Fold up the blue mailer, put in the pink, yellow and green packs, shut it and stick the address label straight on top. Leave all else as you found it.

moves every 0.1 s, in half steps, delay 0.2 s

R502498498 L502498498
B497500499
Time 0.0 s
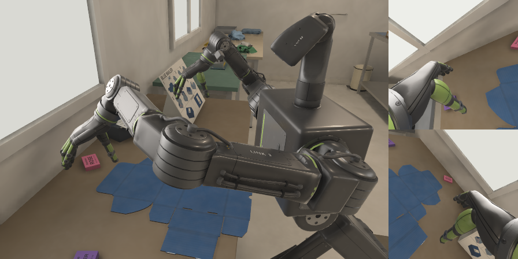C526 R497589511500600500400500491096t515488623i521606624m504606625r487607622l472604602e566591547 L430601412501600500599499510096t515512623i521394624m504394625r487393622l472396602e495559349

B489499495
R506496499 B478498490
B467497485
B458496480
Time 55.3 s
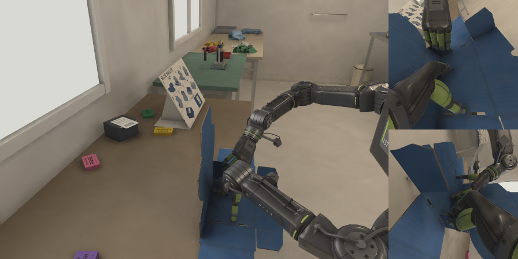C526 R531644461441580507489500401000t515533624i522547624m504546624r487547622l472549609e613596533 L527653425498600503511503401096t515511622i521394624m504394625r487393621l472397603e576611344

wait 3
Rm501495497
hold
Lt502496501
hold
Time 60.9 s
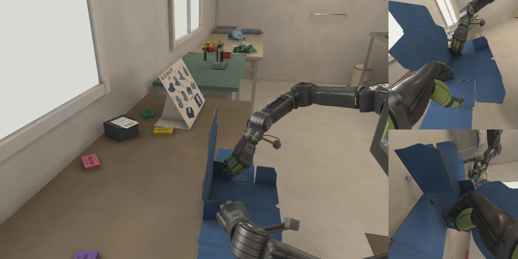C526 R531646462440580506489499401000t514536624i522548625m503546625r487547622l472549609e614597533 L534644393507589544530540414068t515493625i521411626m504409625r488408621l473410609e602614310

L579506554521464525500e567486457
L555504545516476517500e531486480
L538500538512488510500e522518500
L526500530510492508500e542568517
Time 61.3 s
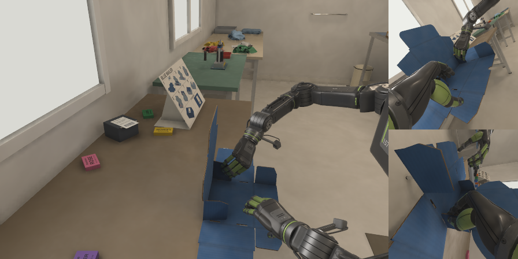C526 R531646462440580506489499401000t514536624i522548625m503546625r487547622l472549609e614597533 L551644402477581554542559431070t515496625i521410626m504410625r488409621l473410609e616610300

L523506524507488507500e558592528
L520506519505486507500e561584533
L520504519505488507500
L530508529508484511500
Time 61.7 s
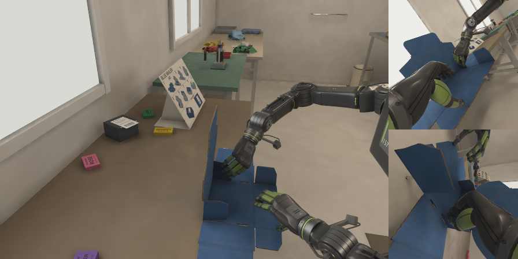C526 R531646462440580506489499401000t514536624i522548625m503547625r487547622l472549609e614597533 L557644407468575557543566438072t515497625i521410626m504410625r488409621l473410609e627625305

L547514544511476516500e619610590
L557518552514470520500e642600614
L526530552511476516500
L485542548506486509500
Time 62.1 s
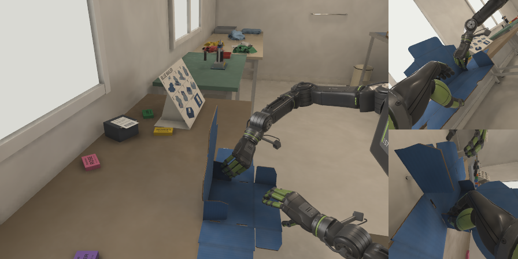C526 R531646462440580506489499401000t514536624i522548625m503546625r487547622l472549609e614597533 L565646415453567557545574450072t515497625i521410626m504410625r488409621l473410609e651646322

L461522544500494502500
L461486540498496498500
L471462532495492495500
L481452528492488491500
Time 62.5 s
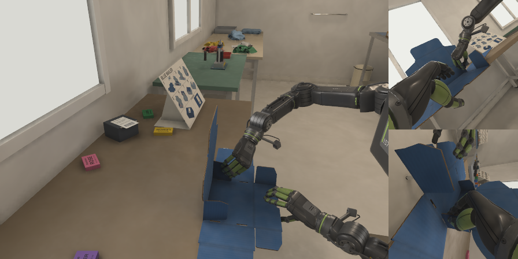C526 R531646462440580506489499401000t514536624i522548625m503547625r487547622l472549609e614597533 L563650424443562554545578457072t515497625i521410626m504410625r488409621l473410609e652655339

L479446528492482489500t500497500e486526600
L471444528492478487500t500494500e464520600
L460448526489476486500t500492500e437510589
L449452522489476486500t501491500e415502577
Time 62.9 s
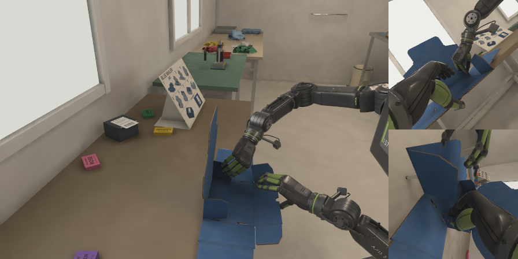C526 R531646462440580506489499401000t514536624i522548625m503546625r487547622l472549609e614597533 L558641430443569544555573458078t515503624i521410626m504410625r488409621l473410609e649660358

L448466514491478485500t501492501e411494556
L449478510493482485500t501492501e413488537
L450486507493486485500t502491501e417482524
L454490507493488485500e426480516
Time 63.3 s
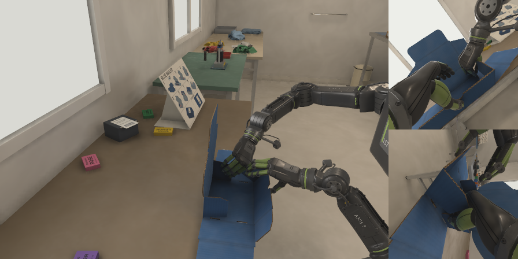C526 R531646462440580506489499401000t514536624i522548625m503546625r487547622l472549609e614597533 L549633434445578529569563463075t514500624i521410626m504410625r488409621l473409609e631659371

L470494504t502490501e452486507
L486498501t501490500e482494499
Le496498499
L496500501500500500500t500491500
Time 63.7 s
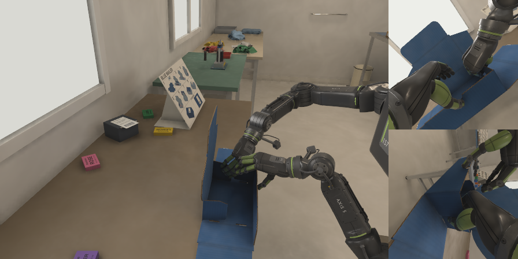C526 R530646462440580506489499401000t514536624i522549625m503547625r487547622l472549609e614597533 L542631434450583523576555466073t515498624i521410626m504410625r488409621l473409609e621656373

hold
R502528502501500496500t504526489m502493496
R504528501504504501500t504522491i497486493m502494496 Lt500494501
R507526497508508509500t503519493i498487495m502495497
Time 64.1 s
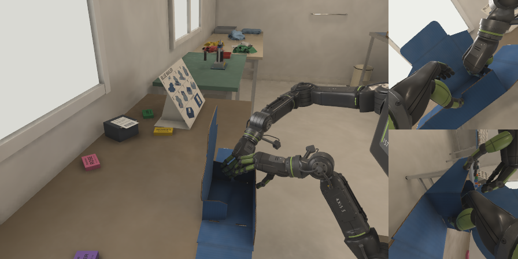C526 R530646462440580506489499401000t514536624i522549625m503547625r487547622l472549609e614597533 L542631435450583523576555467070t515495624i521410626m504410625r488409621l473409609e621656373

R509524494510510512500t503517494i497489495 Lt500495500
R511522494508508513500t503517495i495491496m500496498 L496500499t500496500
R509526496508506509500t503516495 Lt500497500
R506530497507502503500t505516495i498492497m500497498
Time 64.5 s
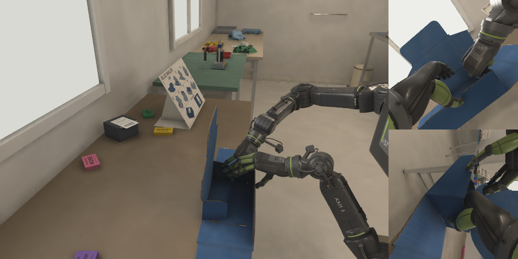C526 R531646461433573514483503402000t513534624i524548625m505547625r487547622l472549609e615600533 L542631435450583523576555466069t515494625i521410626m504410625r488409621l473409608e621656374

R506532497504500501500t505515495i498492497 Lt500497500
R506534497502500502500 Lt501498500
R506528497t505514496m500497499
Rt505515496 L498502498
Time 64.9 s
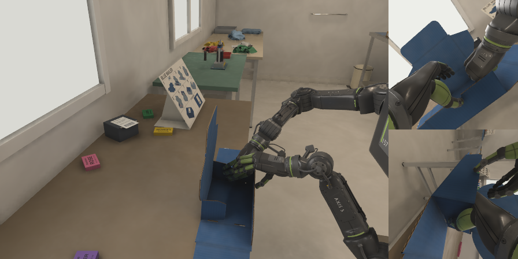C526 R531649461430569518481506402000t512534624i522548625m504547625r487547622l472549609e616603533 L542631435450583523576555466070t514495624i521410626m504410625r488409621l473409608e621656373

Lt501498500
Rt505515496
hold
hold
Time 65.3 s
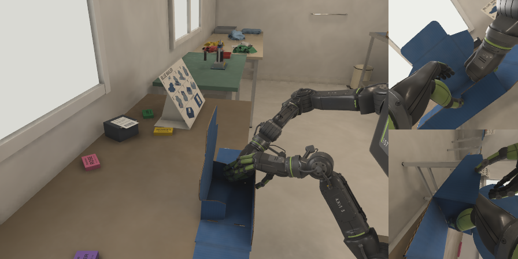C526 R531649461430570517481506402000t511533624i521547625m504546625r487547622l472549609e615603532 L542631435450583523576555466071t515496624i521410626m504410625r488409621l473409608e621656373

R504522499 Lt501498501
R502520500
R502518500501500506500
R500516500502500510500 Lt501498500
R498514500504500509500
R496514501504500509500 Lt500498500
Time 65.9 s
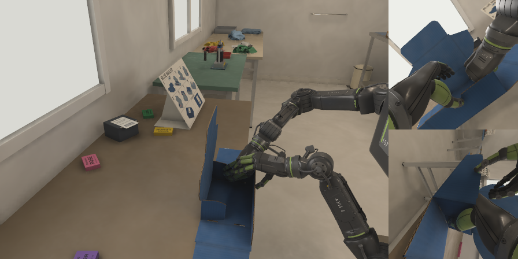C526 R531649461430569518481505402000t512533624i521547625m504546625r487547622l472549609e616604533 L542631435450583523576555466071t515496625i521410626m504410625r488409621l473409608e621656373

R496514501502500510500
R494514503502500510500
R494514503
hold
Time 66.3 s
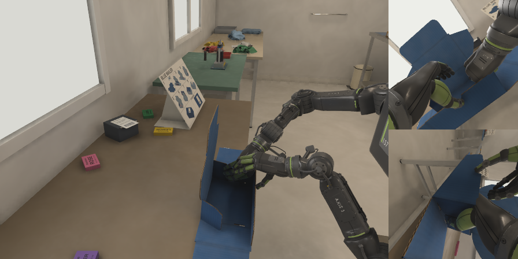C526 R531649460427566518481505402000t513533624i521547625m504546625r487547622l472549609e616605533 L542631435450583523576555466072t515497625i521410626m504410625r488409621l473409608e621656373

hold
R496510503503500507500
R496506503504500509500t502514496
R494506503502500512500
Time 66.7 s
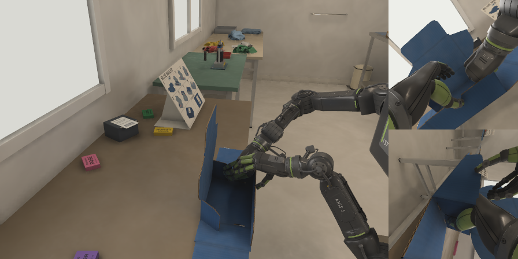C526 R531648460426565518481506402000t513533624i521547625m504546625r487547622l472549609e616605533 L542631435450583523576555466072t515497625i521410626m504410625r488409621l473409608e621656373

R494506503502500512500
R496506503504500511500 Lt500497500
R494508503
R496510503501500508500
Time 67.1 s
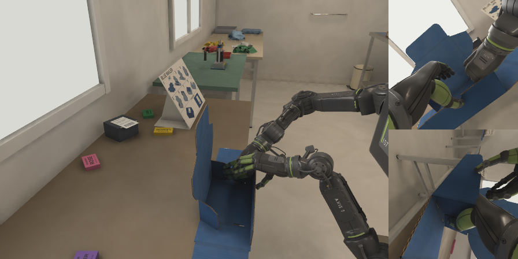C526 R530647461423562519481506402000t513533624i521547625m504546625r487547622l472549609e617606533 L542631435450583523576555466072t515497625i521410626m504410625r488409621l473409608e621656373

R496510503
hold
Lt500498500
hold
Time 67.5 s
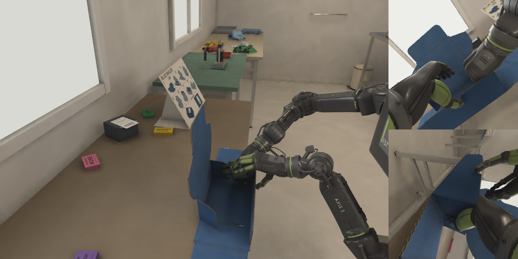C526 R530647461422560519480506402000t514533624i521547625m504546625r487547622l472549609e617607533 L542632435450583523576555466071t515497624i521410626m504410625r488409621l473409608e621656373

hold
R498512502500500502500t502522492i498489495m501495497 L502500500t500511500i500489500m500488500r500491500l500493497e496498491
R500514502500500500500t503531487i498484492m501493495 L506500499t500516499i500484499m500484500r500487500l499488494e493498483
R500514502500500498500 L511500496t500515498e494500481
R500514502502500498500i500483491m500492495 L513500485500498498500t500506499r500494500e493498473
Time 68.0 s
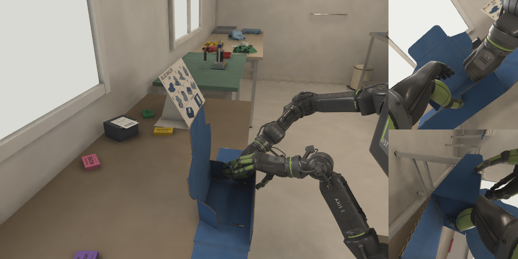C526 R530647461423561519480506402000t513534624i519547624m505546625r487547622l472549609e617607533 L542632435450583523576555466085t515503625i521402626m504403626r488404622l473405607e620656371

R502514502502500500500t504530487 L499502443497492493500r500496500l499495497e469486431
L481504402495486487500r500497500e461478410
L472504397495484483500
R500512500500500502500i498484492m498491495 L470504418494484481500
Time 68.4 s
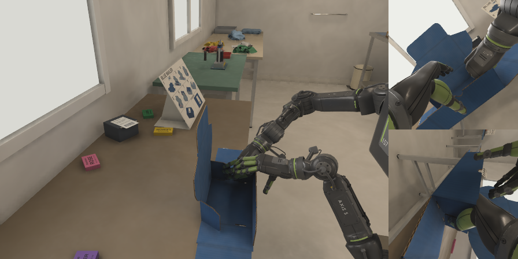C526 R530648461424563519480506402000t513534624i521547624m508546625r487547622l472549609e617606533 L543632426451585519579552468096t515512623i521396625m504394625r487394622l472400604e615654359

L471504432494482481500
L471504434494482481500
Rm503492496 L472504438
L474504446497496496500
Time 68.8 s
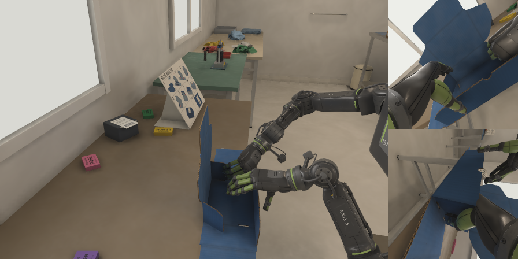C526 R530648461425563519480506402000t512535624i521547624m502546625r487547622l472549609e617606533 L537634408462592511589539478096t515512623i521396625m504394625r487393621l472399604e610651354

L474506450497500496500
Rm498491495 L468506457499500494500
L448516475497500482500
L437524500492500471500e430460509
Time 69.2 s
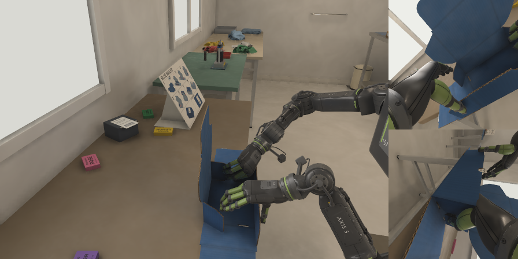C526 R530648461425563519480506402000t513535624i521547625m507547625r487547622l472549609e617606533 L531635397467594508592534479096t515512623i521396625m504394625r487393621l472399604e609648348

L451526532494500467500e432460527
Rm502493496 L478524555501500471500
L500514567507502482500
L512506565511502492500t502498501
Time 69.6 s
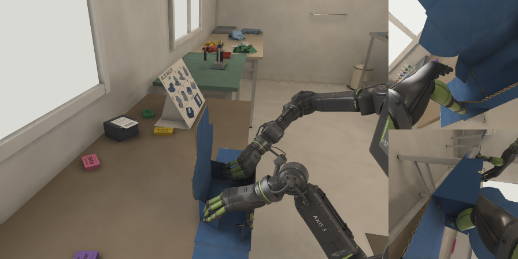C526 R530648461425563519480506402000t513535624i521548625m503546625r487547622l472549609e617606533 L522640398487599505597514479096t514513622i521396625m504394625r487393621l472399604e596641353

L516500562513502495500t503498501
L517500558514502497500
L516500552514502497500t506500500i503497499e499502516
L511498539511500496500t508502500i503496499e494496499
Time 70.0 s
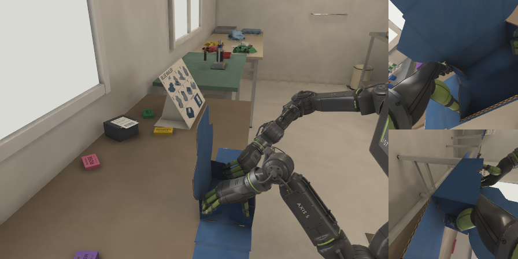C526 R530648461425563519480506402000t513535624i521548625m503546625r487547622l472549609e617606533 L523642411495599513597508478096t510510623i519397625m504394625r487393621l472399604e595642361

Rt503530487m502492495 L502494502502498500500t506503499i502495498e491490483
L493488465493498505500t504504499i500497499
L490480435487500507500
L493476420487498507500t501504499
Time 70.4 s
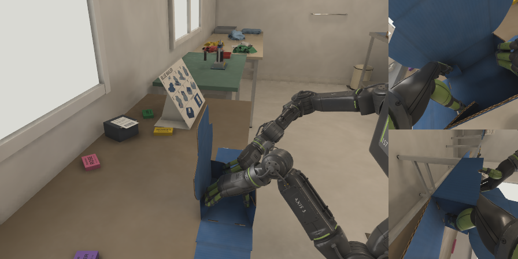C526 R530648461425563519480506402000t513535624i521548625m506546625r487547622l472549609e617606533 L525641416495599516597508479096t518510624i522394624m504394625r487393621l472399604e594640358

L506482426503494507500t499502499
L523496439522490508500t497500500i500501500
L536508453540486507500t496498500
L544514461552482506500
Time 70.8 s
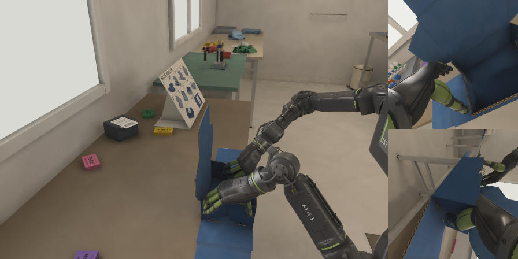C526 R530648461425563519480506402000t513535624i521548625m507546625r487547622l472549609e617606533 L524638401490598515597513482096t518514622i521393624m504394625r487393621l472399604e599642348

L546518463556482506500
L546518465556482506500
L545520467556482506500
L547520467556482506500
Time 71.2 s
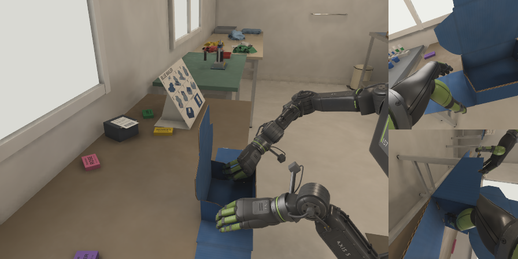C526 R530648461425563519480506402000t513535624i521548625m507546625r487547622l472549609e617606533 L533640393481586548598521501096t515512623i521394624m504394625r487393621l472399604e623653344

Rm498490494 L545520467556482506500
L547522467558482507500e625506513
L545524469556482508500e617492496
Rt503529487m501492495 L545524469556484506500e606478482
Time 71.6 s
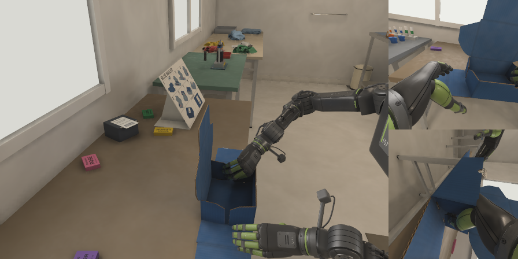C526 R530648461425563519480506402000t513535624i521548625m505546625r487547622l472549609e617606533 L543644387469557576595521524096t515512623i521394624m504394625r487393621l472399604e651657347

L541520472552484506500e588474481
L536518477548484507500e572474482
L527528481540488505500e550480493
L512546486523494502500e523492504
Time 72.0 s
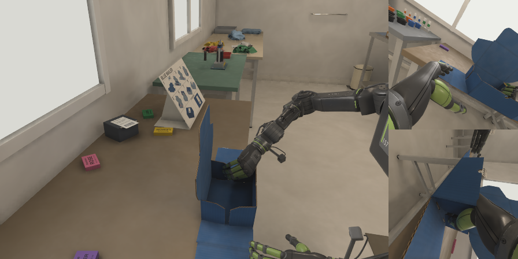C526 R530648461425563519480506402000t513535624i521548625m503546625r487547622l472549609e617606533 L553647381455519587589511544096t515512623i521394624m504394625r487393621l472399604e670653343

L499560492510498500500e503504518
L493566497e493512526
L484550499e482510512
L470522504e470508489
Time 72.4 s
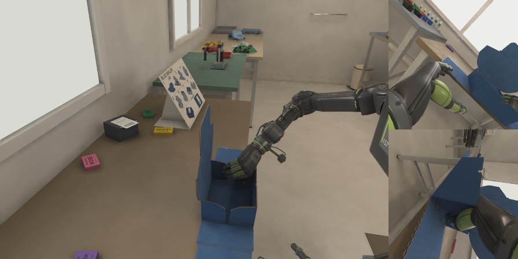C526 R530648461425563519480506402000t513535624i521548625m503546625r487547622l472549609e617606533 L554658378452509587588507548096t515512623i521394624m504394625r487393621l472399604e673653347

L461502507e459506479
L457496508e457506480
L465494507
L482496503
